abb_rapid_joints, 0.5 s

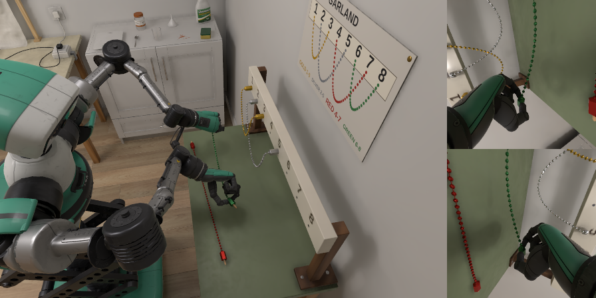R joints 123 19 -118 108 50 -86 47, 564 -89 97, 29 -74 -61, 88 45 -12, 4, tips 18 33 106, 18 60 107, 6 45 63, -10 43 56, -22 42 51. L joints 124 58 -121 122 35 -76 30, 563 284 95, 29 74 -61, -89 45 13, 4, tips 18 -33 107, 18 -59 108, 6 -45 63, -10 -43 56, -22 -42 51. Torso joints 173. Base. Camera 473 -562 869, 10 67 -73, 99 -17 -2
T_ROB_R: MoveAbsJ [123.3,19.5,-117.8,107.9,49.8,-86.1,46.6], vmax, fine, tool0;
T_ROB_R: g_MoveTo 4.4;
T_ROB_R: Set_thumb [17.7,33.1,106.3];
T_ROB_R: Set_index [18.2,59.7,107.4];
T_ROB_R: Set_middle [6.5,45.1,62.7];
T_ROB_R: Set_ring [-9.8,42.7,55.8];
T_ROB_R: Set_little [-21.9,41.9,51.0];
T_ROB_L: MoveAbsJ [123.9,57.8,-121.4,122.4,34.7,-75.8,29.6], vmax, fine, tool0;
T_ROB_L: g_MoveTo 4.3;
T_ROB_L: Set_thumb [17.7,-32.8,106.6];
T_ROB_L: Set_index [18.1,-59.3,108.0];
T_ROB_L: Set_middle [6.5,-44.8,63.0];
T_ROB_L: Set_ring [-10.0,-43.0,55.7];
T_ROB_L: Set_little [-21.7,-41.8,50.9];
Set_torso [172.9];
Set_base [0.0,0.0,0.0];

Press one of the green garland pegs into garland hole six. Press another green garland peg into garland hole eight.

T_ROB_R: MoveAbsJ [133.9,40.5,-120.0,118.3,47.6,-63.4,23.4], vmax, fine, tool0;
T_ROB_R: g_MoveTo 0.0;
T_ROB_R: Set_thumb [19.9,48.1,97.3];
T_ROB_R: Set_index [21.4,45.7,99.4];
T_ROB_R: Set_middle [6.5,44.3,63.4];
T_ROB_R: Set_ring [-9.9,42.9,55.5];
T_ROB_R: Set_little [-21.4,41.5,51.3];
T_ROB_L: MoveAbsJ [130.2,54.2,-116.7,121.5,45.2,-62.3,13.6], vmax, fine, tool0;
T_ROB_L: g_MoveTo 0.0;
T_ROB_L: Set_thumb [18.9,-48.8,96.6];
T_ROB_L: Set_index [21.8,-44.2,98.0];
T_ROB_L: Set_middle [6.5,-44.9,63.0];
T_ROB_L: Set_ring [-10.1,-43.3,55.4];
T_ROB_L: Set_little [-21.0,-41.0,51.8];
Set_torso [171.5];
